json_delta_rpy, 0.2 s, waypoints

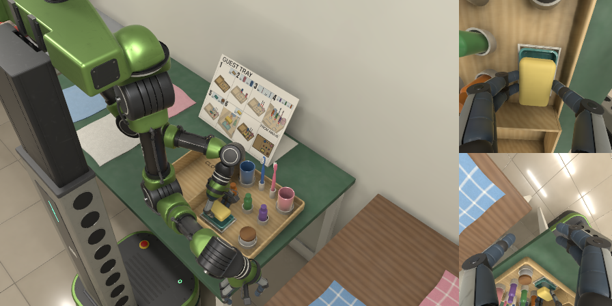R 63 -596 151, 0 0 -100, -82 57 0, 65, tips 0 -42 146, 12 41 147, -12 41 147. L 262 -283 62, 0 0 -100, -100 -4 0, 47, tips 0 32 145, 12 -31 147, -12 -32 147. Base. Camera -362 -972 1312, 49 49 -72, 72 -70 0

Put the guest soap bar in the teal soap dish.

{"right": {"position": {"x": -0.1, "y": -0.1, "z": 0.0}, "thumb": {"thumb_x": 0.0, "thumb_y": -0.6, "thumb_z": 0.0}, "index": {"index_x": 0.0, "index_y": 0.6, "index_z": 0.0}, "middle": {"middle_x": 0.0, "middle_y": 0.4, "middle_z": 0.0}}, "left": {"position": {"x": 0.1, "y": -0.1, "z": -2.4}, "rotation": {"roll": -0.1, "pitch": -0.1, "yaw": 0.0}, "grip": 0.25, "thumb": {"thumb_x": 0.0, "thumb_y": -12.9, "thumb_z": -3.5}, "index": {"index_x": 0.0, "index_y": 11.7, "index_z": -2.8}, "middle": {"middle_x": 0.0, "middle_y": 10.2, "middle_z": -2.6}}, "base": {"forward": -0.1, "left": 0.1, "turn_left": 0.0}}
